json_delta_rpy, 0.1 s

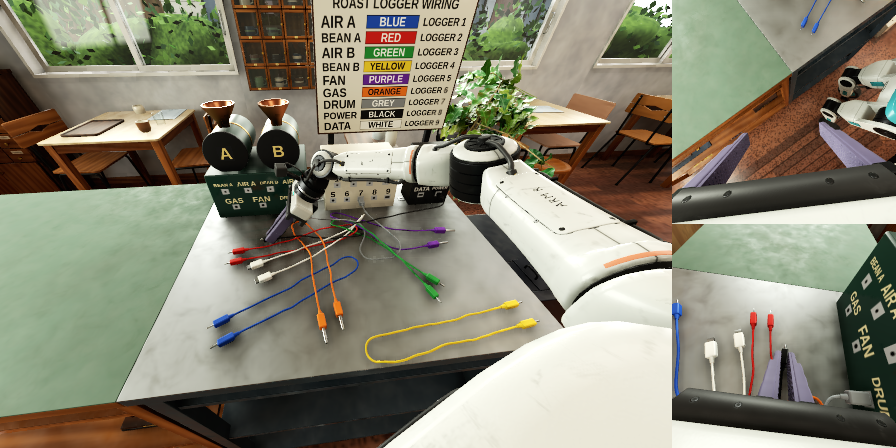R 647 -118 859, 25 57 -79, 92 -40 0, 12. L 327 393 1021, 16 -20 -97, -77 -64 0, 128. Base. Head -29 40. Camera 144 -41 1303, 67 -37 -64, -49 -87 0

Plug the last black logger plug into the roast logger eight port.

{"right": {"position": {"x": -0.6, "y": -1.6, "z": 7.1}, "rotation": {"roll": 0.0, "pitch": 0.0, "yaw": -0.5}, "grip": 0.00}}
